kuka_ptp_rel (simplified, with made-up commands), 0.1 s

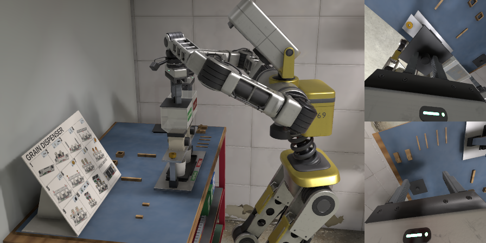R joints 126 89 -115 107 -86 100 34, 350 -445 974, 0 0 -100, 26 97 0, 84. L joints 119 3 -91 73 -62 98 -93, 417 -44 1111, 0 -1 -100, 26 -96 1, 34. Torso joints 368. Base. Camera 482 1583 1628, -5 -94 -35, -100 6 -3

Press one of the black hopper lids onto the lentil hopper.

R: PTP_REL {A1 -1.90, A2 -1.78, A3 -0.96, A4 -3.99, A5 -0.21, A6 -2.77, A7 -2.94}
R: GRIP(59.2)
L: PTP_REL {A1 0.03, A2 0.01, A3 0.02, A4 -0.04, A5 0.02, A6 0.05, A7 -0.03}
